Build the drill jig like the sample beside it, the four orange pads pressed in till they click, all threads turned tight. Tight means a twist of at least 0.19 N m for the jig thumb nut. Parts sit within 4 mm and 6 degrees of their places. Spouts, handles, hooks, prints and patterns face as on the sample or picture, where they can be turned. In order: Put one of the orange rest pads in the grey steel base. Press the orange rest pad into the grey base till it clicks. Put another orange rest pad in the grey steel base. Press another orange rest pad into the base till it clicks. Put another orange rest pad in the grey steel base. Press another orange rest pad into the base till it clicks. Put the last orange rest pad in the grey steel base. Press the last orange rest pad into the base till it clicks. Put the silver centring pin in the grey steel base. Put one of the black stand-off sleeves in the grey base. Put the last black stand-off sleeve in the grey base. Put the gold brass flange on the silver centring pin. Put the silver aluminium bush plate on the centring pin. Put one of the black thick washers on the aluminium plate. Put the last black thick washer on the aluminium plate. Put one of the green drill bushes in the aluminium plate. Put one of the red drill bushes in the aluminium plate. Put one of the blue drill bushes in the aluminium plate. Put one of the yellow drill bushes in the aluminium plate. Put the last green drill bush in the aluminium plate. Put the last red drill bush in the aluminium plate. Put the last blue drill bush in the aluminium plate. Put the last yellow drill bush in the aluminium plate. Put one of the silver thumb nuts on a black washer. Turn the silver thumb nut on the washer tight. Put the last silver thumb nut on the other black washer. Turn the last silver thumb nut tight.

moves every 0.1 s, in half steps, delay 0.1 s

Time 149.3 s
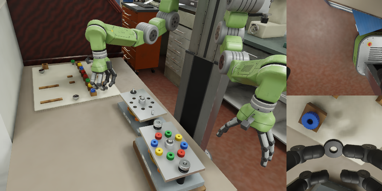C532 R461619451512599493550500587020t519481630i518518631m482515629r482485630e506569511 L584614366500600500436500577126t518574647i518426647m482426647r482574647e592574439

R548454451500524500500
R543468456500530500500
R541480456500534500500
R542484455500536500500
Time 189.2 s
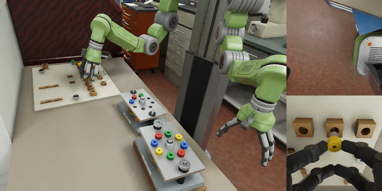C532 R437614462470594484548500412015t518485646i518516646m482506643r482495643e509587518 L584614366500600500436500577126t518574647i518426647m482426647r482574647e592574439

hold
R507488495500498500500
R519478483500496500500
R539472463500492500500
R560472447500486500500
R567474439500476500500
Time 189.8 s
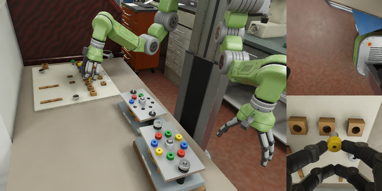C532 R441610458470594483551500414015t518485646i518516646m482506643r482495643e509586516 L584614366500600500436500577126t518574647i518426647m482426647r482574647e592574439

R567478439500466500500
R571478435498464499500
R578478427498464499500
R582478424499464497500
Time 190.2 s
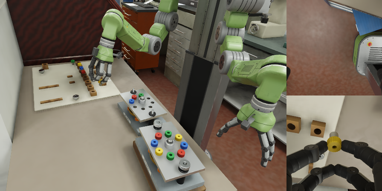C532 R453606446473594478565501424015t518485646i518516646m482506643r482495643e512584512 L584614366500600500436500577126t518574647i518426647m482426647r482574647e592574439

R583476423501464498500
R583476425498466499500
R582478427498466499500
R577482433498464499500
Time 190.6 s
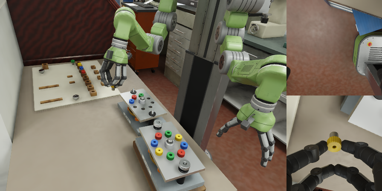C532 R472601428481594472584500445015t518485646i518516646m482506643r482495643e515581505 L584614366500600500436500577126t518574647i518426647m482426647r482574647e592574439

R569484438498462499500
R564492444498468499500
R561498445498474499500
R551508455498482499500
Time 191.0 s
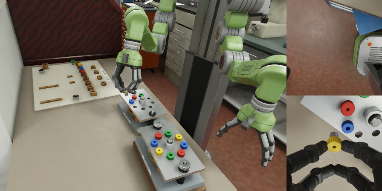C532 R487598414489594468595500467015t518485646i518516646m482506643r482495643e517578497 L584614366500600500436500577126t518574647i518426647m482426647r482574647e592574439

R538520469500488500500
R520524486500494500500
R508520498
R500512504
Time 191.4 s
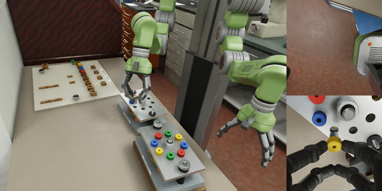C532 R495602406492594468597500477015t518485646i518516646m482506643r482495643e519577493 L584614366500600500436500577126t518574647i518426647m482426647r482574647e592574439

hold
hold
hold
R501502503
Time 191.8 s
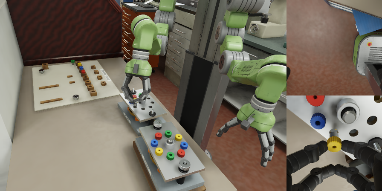C532 R495603406492594467597500477015t518485646i518516646m482506643r482495643e519578494 L584614366500600500436500577126t518574647i518426647m482426647r482574647e592574439

R501508503
R500510504
R500508504
R499506502
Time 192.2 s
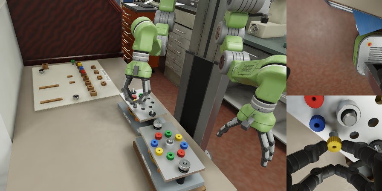C532 R495605406492594467597500477015t518485646i518516646m482506643r482495643e519579494 L584614366500600500436500577126t518574647i518426647m482426647r482574647e592574439

R499504502
R501502503
hold
hold
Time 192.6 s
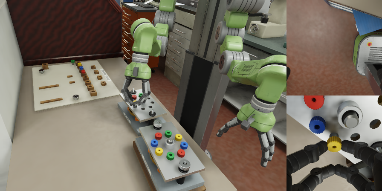C532 R495606406492594467597500477015t518485646i518516646m482506643r482495643e519579495 L584614366500600500436500577126t518574647i518426647m482426647r482574647e592574439

hold
R501502503
R501508503
R501510503
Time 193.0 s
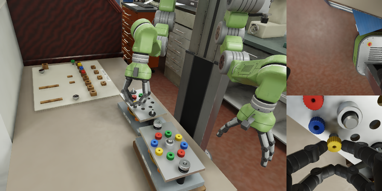C532 R495607406492594467597500477015t518485646i518516646m482506643r482495643e520579495 L584614366500600500436500577126t518574647i518426647m482426647r482574647e592574439

R501510503t500512495i500481491m500490495r500510495
Rt500504499i500493498m500496499r500503499
R501498503t500499500i500501500m500501500r500499500
Rt500499500m500501500r500499500
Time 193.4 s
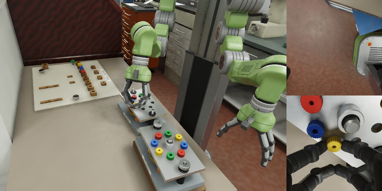C532 R495609406492594467597500477016t518484646i518516646m482506643r482494643e520580495 L584614366500600500436500577126t518574647i518426647m482426647r482574647e592574439

Rt500499500i500502500m500502500r500498500
Rt500498500i500502500m500502500r500498500
R500494504t500497500i500503500m500503500r500497500
R497482505m500503500r500497500
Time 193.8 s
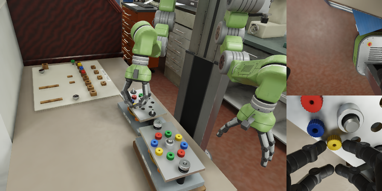C532 R495608406492594467597500477021t518482646i518519647m482508643r482492643e520580495 L584614366500600500436500577126t518574647i518426647m482426647r482574647e592574439

R494470510498502499500i500501500m500508502r500492502
R474466534497504501500m500509503r500491503
R456470558499508502500t500498500i500501500m500510503r500490503
R444482574500514500500t500497500i500502500m500508502r500492502
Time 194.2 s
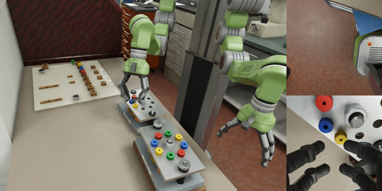C532 R492603410491594466597500475025t518480646i518521647m482516645r482484645e519579496 L584614366500600500436500577126t518574647i518426647m482426647r482574647e592574439

R441492577500522500500
R435500583500526500500
R432504588499528502500
R427506592499528502500r500499500
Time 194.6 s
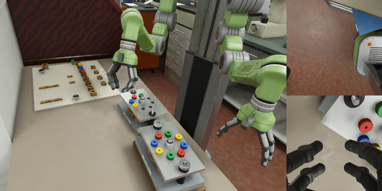C532 R479601426486593467592500460029t518477646i518523647m482522647r482478646e517582505 L584614366500600500436500577126t518574647i518426647m482426647r482574647e592574439

R426508594499526502500
R426508594499524502500
R425508596499524502500
R426508594499524502500
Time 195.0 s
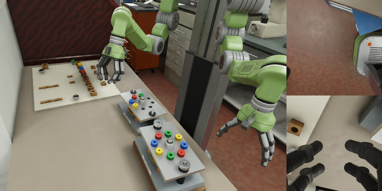C532 R464603445480593469583500445029t518477646i518523647m482522647r482477646e516585516 L584614366500600500436500577126t518574647i518426647m482426647r482574647e592574439

R428508595499524502500
R428508595500526500500
R427508592501526503500
R427508592501526503500
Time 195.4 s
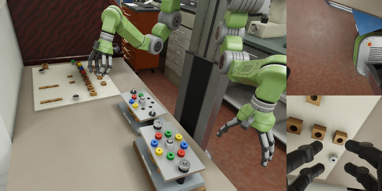C532 R448605464474592472572499431029t518477646i518523647m482522647r482477646e515587523 L584614366500600500436500577126t518574647i518426647m482426647r482574647e592574439

R428508595501526503500
R428508595499526502500
R428508595501524503500
R429508593501524503500
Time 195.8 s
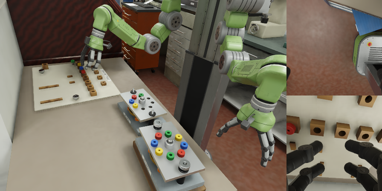C532 R433606483469592476559499419029t518477646i518523647m482522647r482477646e512588528 L584614366500600500436500577126t518574647i518426647m482426647r482574647e592574439

R429506593501524503500
R429506593499524502500
R429508593501524503500
R429506593501526503500
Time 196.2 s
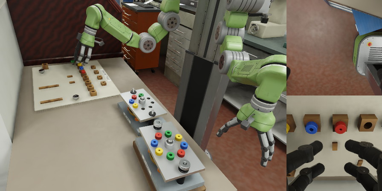C532 R418608503464592481545499411029t518477646i518523647m482522647r482477646e507588531 L584614366500600500436500577126t518574647i518426647m482426647r482574647e592574439

R430506591501528503500
R436508585500528504500
R442510578500524504500
R446512571501516503500
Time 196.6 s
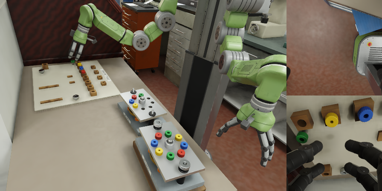C532 R404610521460591488527499404029t518477646i518523647m482522647r482477646e499586535 L584614366500600500436500577126t518574647i518426647m482426647r482574647e592574439

R450514564502508501500
R468518544502504501500
R485518522
R499512506499502502500
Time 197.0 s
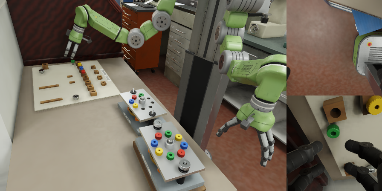C532 R395614532459591491521500402029t518477646i518523647m482522647r482477646e492585538 L584614366500600500436500577126t518574647i518426647m482426647r482574647e592574439

hold
hold
hold
hold
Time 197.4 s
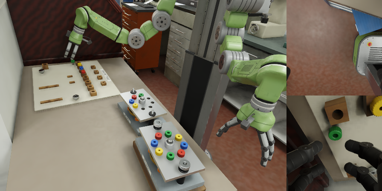C532 R395615532459591491521499402029t518477646i518523647m482522647r482477646e493585538 L584614366500600500436500577126t518574647i518426647m482426647r482574647e592574439

hold
R501498498
hold
R503498499
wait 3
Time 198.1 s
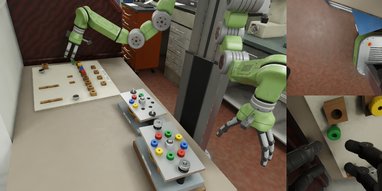C532 R395615532459591491521500402029t518477646i518523647m482522647r482477646e493585538 L584614366500600500436500577126t518574647i518426647m482426647r482574647e592574439

R502510501
R502520501
R502524501
R502520501t500502500i500497500m500497500r500503500
R502514501t500508500i500495500m500495500r500505500
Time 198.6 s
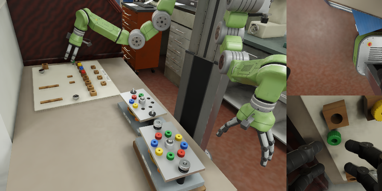C532 R395618532459591491521500402029t518477646i518523647m482522647r482477646e494586538 L584614366500600500436500577126t518574647i518426647m482426647r482574647e592574439

R502508501t500504500i500495500m500495500
Rt500504500i500495500m500495500r500505500e505494498
Rt500504500i500495500m500495500r500505500
Rt500501500i500499500m500499500r500501500
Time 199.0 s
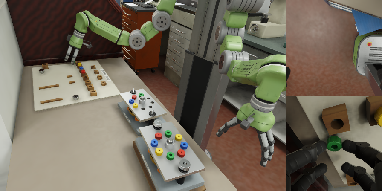C532 R395620532459591491521499402020t518482646i518518647m482517647r482482646e494586538 L584614366500600500436500577126t518574647i518426647m482426647r482574647e592574439

R502498501t500506497i500490496m500491496r500508496
Rt500512494i500481491m500483492r500516492
R502496501t500516493i500475488m500478489r500522490
R502484501m500484492r500516492
